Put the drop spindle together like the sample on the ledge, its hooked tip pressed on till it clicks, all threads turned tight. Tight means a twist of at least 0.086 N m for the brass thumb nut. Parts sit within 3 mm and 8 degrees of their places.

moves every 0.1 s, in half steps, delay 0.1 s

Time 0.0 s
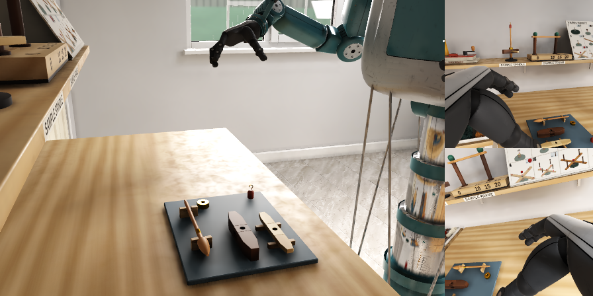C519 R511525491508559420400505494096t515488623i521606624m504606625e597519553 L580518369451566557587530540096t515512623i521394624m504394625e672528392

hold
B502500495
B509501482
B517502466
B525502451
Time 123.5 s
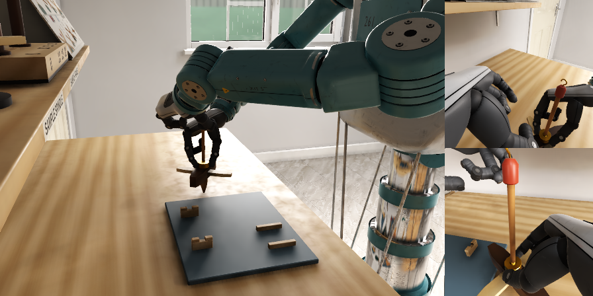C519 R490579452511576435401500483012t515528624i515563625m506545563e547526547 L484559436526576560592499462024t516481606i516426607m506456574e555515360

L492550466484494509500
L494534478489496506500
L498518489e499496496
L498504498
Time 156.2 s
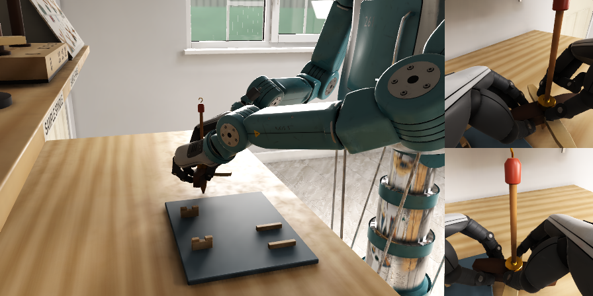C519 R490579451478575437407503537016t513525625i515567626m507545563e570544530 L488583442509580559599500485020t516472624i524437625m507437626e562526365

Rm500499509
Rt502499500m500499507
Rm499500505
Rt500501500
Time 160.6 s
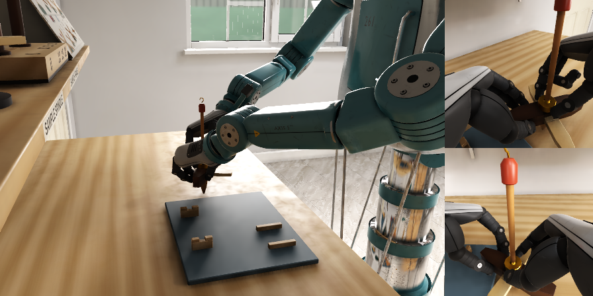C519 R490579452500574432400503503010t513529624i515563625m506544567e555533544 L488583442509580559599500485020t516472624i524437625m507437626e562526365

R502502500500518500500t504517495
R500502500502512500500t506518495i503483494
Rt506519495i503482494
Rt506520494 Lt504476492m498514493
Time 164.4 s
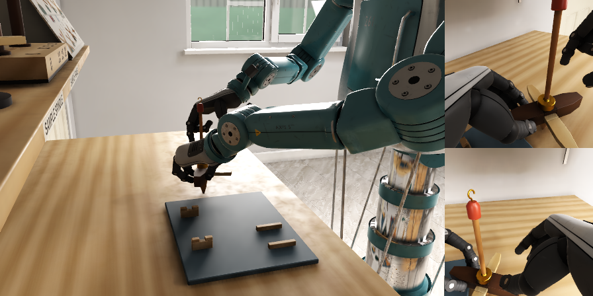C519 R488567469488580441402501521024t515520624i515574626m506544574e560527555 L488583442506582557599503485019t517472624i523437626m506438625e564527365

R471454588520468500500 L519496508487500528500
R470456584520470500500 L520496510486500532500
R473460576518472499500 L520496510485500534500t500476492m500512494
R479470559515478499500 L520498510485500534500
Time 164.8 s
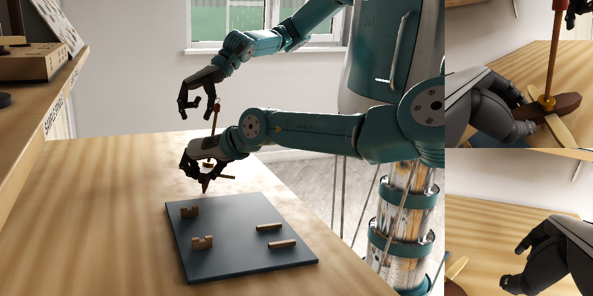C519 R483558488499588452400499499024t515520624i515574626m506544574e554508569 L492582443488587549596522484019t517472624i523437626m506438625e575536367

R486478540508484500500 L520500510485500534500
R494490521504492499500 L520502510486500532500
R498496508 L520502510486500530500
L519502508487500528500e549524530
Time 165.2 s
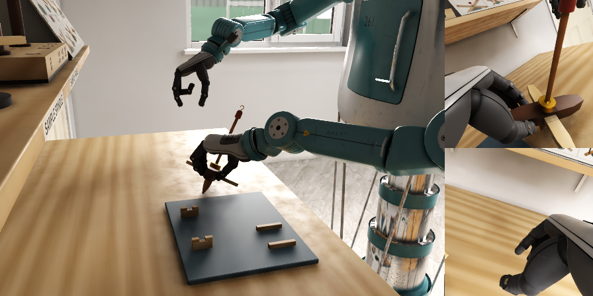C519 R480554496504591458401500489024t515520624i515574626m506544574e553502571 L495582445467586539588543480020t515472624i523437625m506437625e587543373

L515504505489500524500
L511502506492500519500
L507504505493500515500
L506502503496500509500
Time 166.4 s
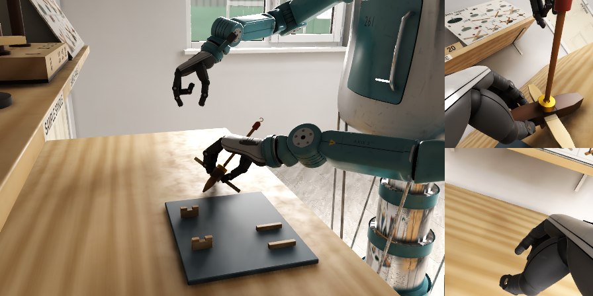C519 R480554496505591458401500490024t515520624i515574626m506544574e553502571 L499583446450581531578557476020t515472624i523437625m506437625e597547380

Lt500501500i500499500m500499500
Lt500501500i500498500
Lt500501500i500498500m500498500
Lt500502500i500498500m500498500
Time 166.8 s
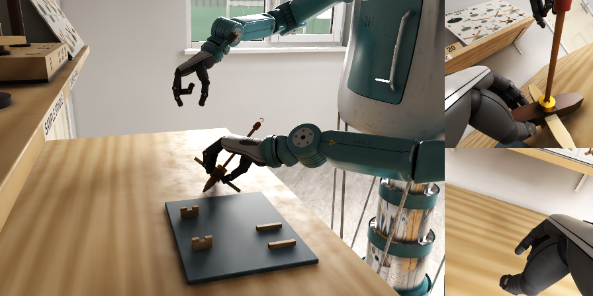C519 R480554496505591458401500490024t515520624i515574626m506544574e553502571 L499583446451581531578557476024t515475625i524435626m506436625e597547380

Lt500505500i500494500m500494500
Lt500507499i500491500m500491500
Lt500505500
Lt500502500
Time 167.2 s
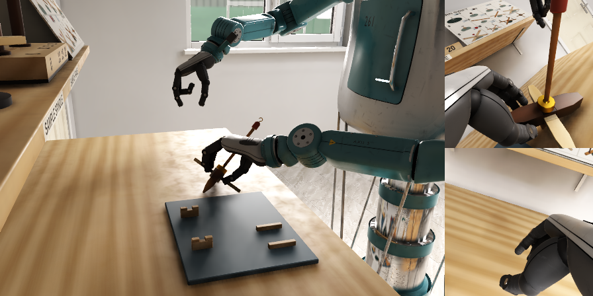C519 R480554496505591458401500490024t515520624i515574626m506544574e553502571 L499583446451581531578557475037t515480624i524428626m506428625e597547380

hold
hold
L502496498t500501500i500498500m500498500
L511480494t500505500i500495500m500495500
L521464486
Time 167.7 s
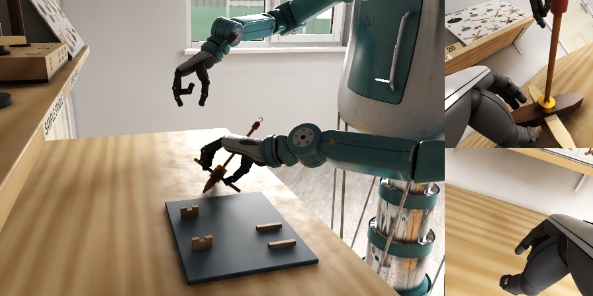C519 R480554496505591458401500490024t515520624i515574626m506544574e553502571 L499582446450581531578557475041t515481625i524425626m506425625e597547380

L531450475503496496500t500503500
L535444468506492491500
L531452463508486481500
L524462462511480474500
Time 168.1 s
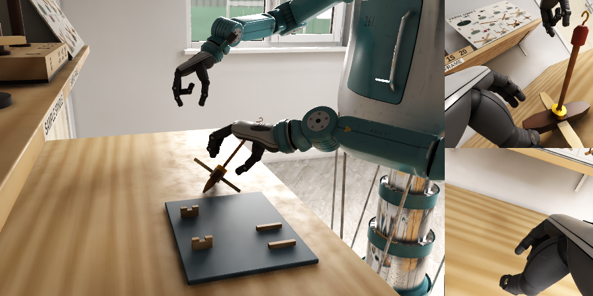C519 R480554496505591458401500489024t515520624i515574626m506544574e553502571 L506571440453583531582554480049t515485625i524421626m506421625e602545370

L520468461512478472500e503492476
L520470461512478472500
L520470459512478472500
L520470461512478472500
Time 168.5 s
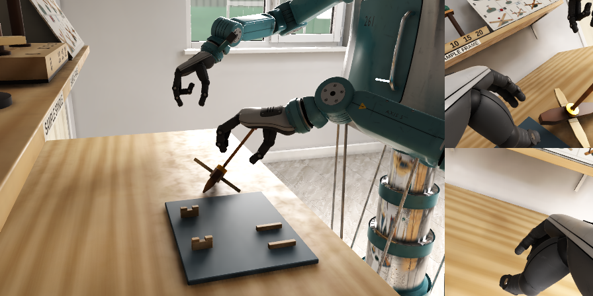C519 R480554496505591458401500490024t515520624i515574626m506544574e553502571 L511565432466588533593536499049t515485625i524421626m506421625e602544366

L520470461512478470500
L520470459512478470500
L518470461512478472500
L517474463511480476500
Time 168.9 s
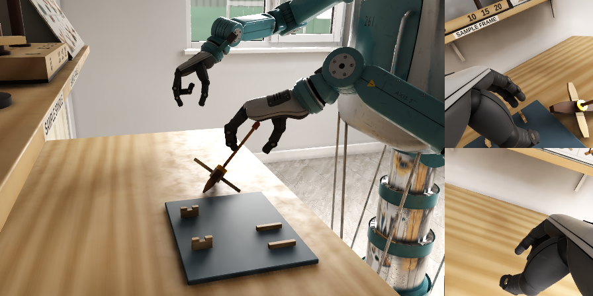C519 R480554496505591458401500490024t515520624i515574626m506544574e553502571 L516558424480591537597515517049t515485625i524421626m506421625e602543365

L513480472510484480500
L510486480505490485500
L504492491502496492500
L500498498500498498500
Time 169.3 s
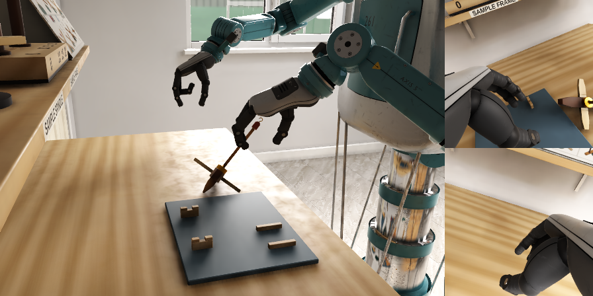C519 R480554496505591458401500490024t515520624i515574626m506544574e553502571 L519554418488591540596500527049t515485625i524421626m506421625e600543364

L500500500
hold
hold
hold
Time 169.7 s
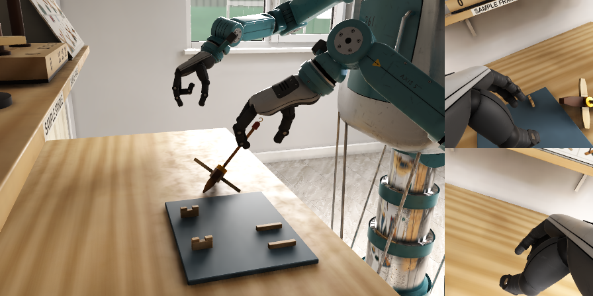C519 R480554496505591458401500490024t515520624i515574626m506544574e553502571 L519554418488591541596500528049t515485625i524421626m506421625e600543365

hold
hold
hold
hold
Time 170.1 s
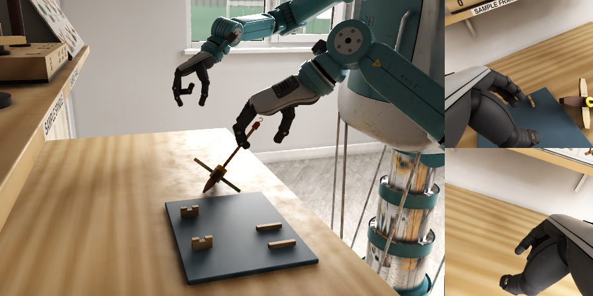C519 R480554496505591458401500490024t515520624i515574626m506544574e553502571 L519554418488591540596500528049t515485625i524421626m506421625e600543365

hold
hold
hold
hold
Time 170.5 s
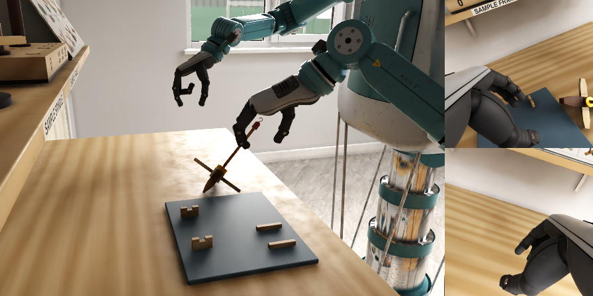C519 R480554496505591458401500490024t515520624i515574626m506544574e553502571 L519554418488591540596500528049t515485625i524421626m506421625e600543365

done
